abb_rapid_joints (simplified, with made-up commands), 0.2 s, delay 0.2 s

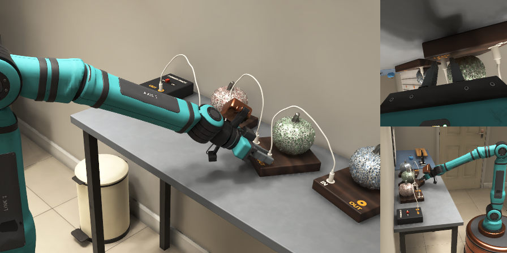R joints 23 -4 121 -65 13 73, 686 -316 900, 67 -51 -54, 61 80 0, 28. Camera -341 -902 1624, 67 57 -48, 66 -75 3
MoveAbsJ [23.0,-3.7,121.2,-65.2,13.2,72.6], v10, fine, tool0;
g_MoveTo 27.9;

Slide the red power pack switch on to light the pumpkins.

MoveAbsJ [22.5,-5.2,122.2,-63.8,13.8,71.3], v40, fine, tool0;
g_MoveTo 27.7;
